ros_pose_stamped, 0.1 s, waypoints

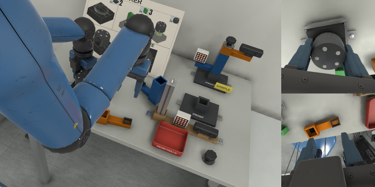R 503 -205 965, 0 0 -100, 12 -99 0, 52. L 548 -1 854, 0 0 -100, -24 -97 0, 60. Base. Camera -24 -408 1529, 67 20 -71, 44 -88 17
right_pose: {position: {x: 0.5025, y: -0.2055, z: 0.9654}, orientation: {x: -0.998, y: -0.060, z: 0.000, w: 0.001}}
right_gripper: {position: 0.0522}
left_pose: {position: {x: 0.5481, y: -0.0012, z: 0.8537}, orientation: {x: 0.993, y: -0.121, z: -0.001, w: 0.000}}
left_gripper: {position: 0.0598}
base: {forward: 0.0000, left: 0.0000, turn_left: 0.000}

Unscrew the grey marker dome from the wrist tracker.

right_pose: {position: {x: 0.5025, y: -0.2054, z: 0.9654}, orientation: {x: -0.998, y: -0.060, z: 0.000, w: 0.001}}
left_pose: {position: {x: 0.5482, y: -0.0013, z: 0.8543}, orientation: {x: 0.993, y: -0.119, z: -0.001, w: 0.000}}
left_gripper: {position: 0.0492}
base: {forward: 0.0001, left: 0.0000, turn_left: 0.000}
